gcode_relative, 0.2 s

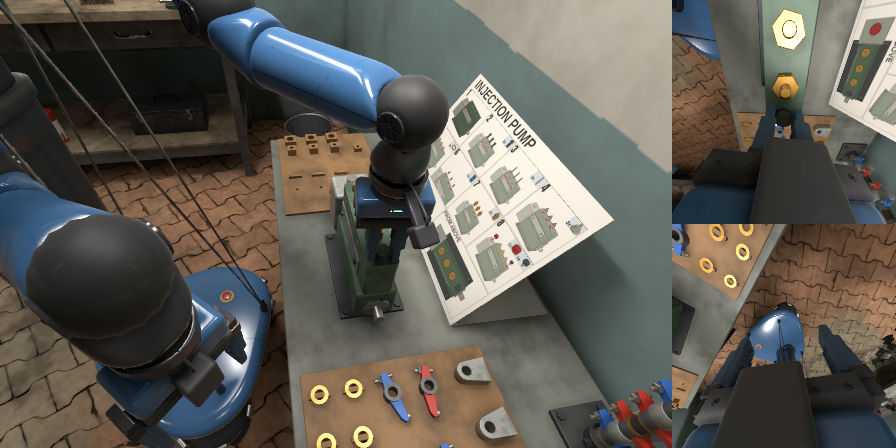R 333 -360 181, 0 0 -100, -50 -87 0, 94. L 537 -145 178, 0 0 -100, 99 10 0, 25. Base. Camera 476 -474 590, -2 67 -74, 100 7 3

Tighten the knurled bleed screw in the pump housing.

T2 G91 G1 X0.0 Y0.0 Z0.0 A0.0 B0.0 C0.0 S14.2
